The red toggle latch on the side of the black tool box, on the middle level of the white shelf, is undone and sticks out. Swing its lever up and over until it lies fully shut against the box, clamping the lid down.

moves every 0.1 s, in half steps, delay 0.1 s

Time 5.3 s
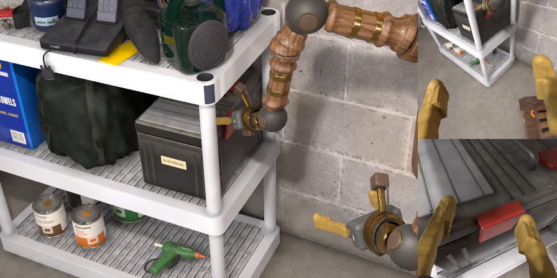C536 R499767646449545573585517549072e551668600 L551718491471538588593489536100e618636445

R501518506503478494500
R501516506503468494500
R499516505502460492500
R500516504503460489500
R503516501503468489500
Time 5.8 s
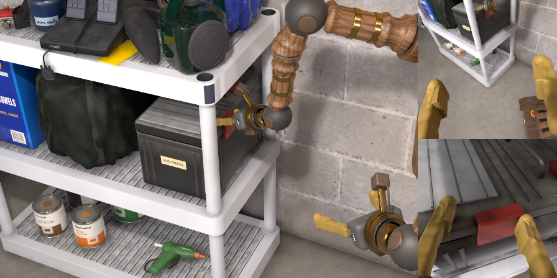C536 R498767647438543566577516562072e550669601 L551718491471538588593489536100e617636445

hold
hold
hold
hold
R500516504
R502514503502490492509
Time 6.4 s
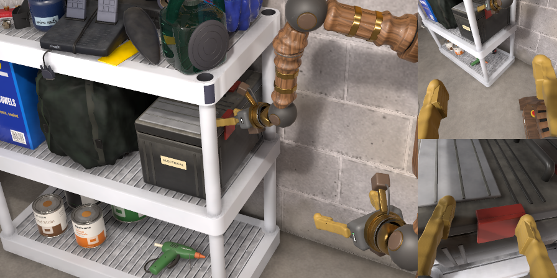C536 R499767646434544561573515567074e550669604 L551718491471538588593489536100e617636445

R505500501498498497500
R512486497493506500527
R527482482
R548480467497506502500
R573490450 L504498500
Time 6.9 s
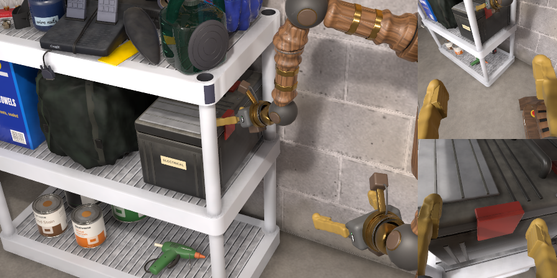C536 R500766645436546562574517565100e551666604 L551718491471538588593489536100e618636445

R585498439
R589500434
R585500439
R561500457
R535500477
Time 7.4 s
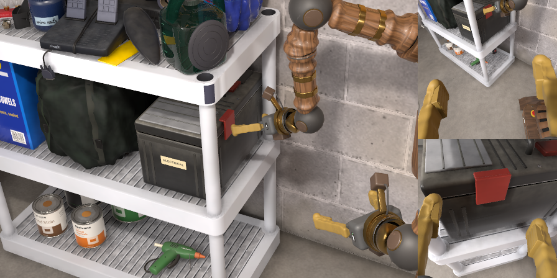C536 R516766633436546562575518564100e552664597 L551718491471538588593489535100e617636445

hold
hold
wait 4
R502500499
hold
hold
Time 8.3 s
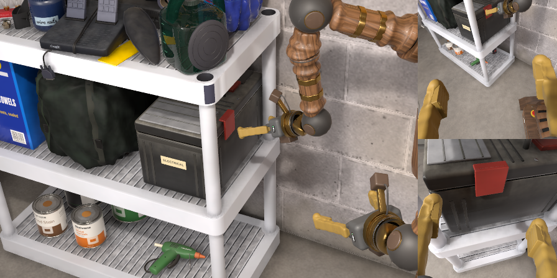C536 R518766631436546562575517564100e552665595 L551718491471538588593489536100e618636445

hold
hold
hold
hold
hold
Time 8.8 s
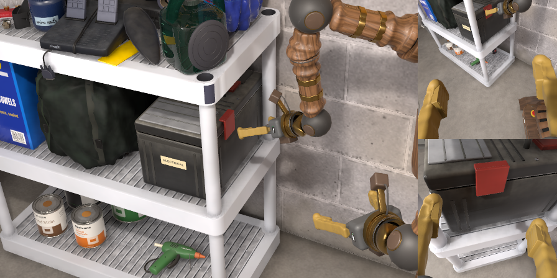C536 R518766631436546562575517564100e552665595 L551718491471538588593489536100e618636445

hold
hold
hold
hold
hold
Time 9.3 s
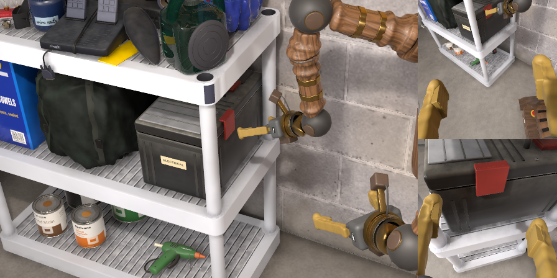C536 R518766631436546562575517564100e552665595 L551718491471538588593489536100e617636445

done
